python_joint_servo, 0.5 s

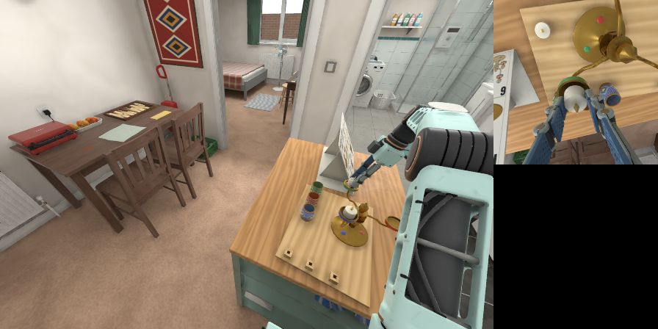R joints 3 50 -11 56 25 81 72, 654 -8 1012, -4 29 -96, -100 -5 3, 34. Torso joints 361. Base. Camera -2 171 1509, 71 33 -63, 42 -91 0
arm.servo_j([0.047, 0.875, -0.196, 0.979, 0.438, 1.417, 1.254])
arm.gripper.move(0.034)
torso.move(0.361)
base.move(0.000, 0.000, 0.000)

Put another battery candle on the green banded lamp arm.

arm.servo_j([0.046, 0.879, -0.195, 0.994, 0.438, 1.398, 1.248])
arm.gripper.move(0.000)
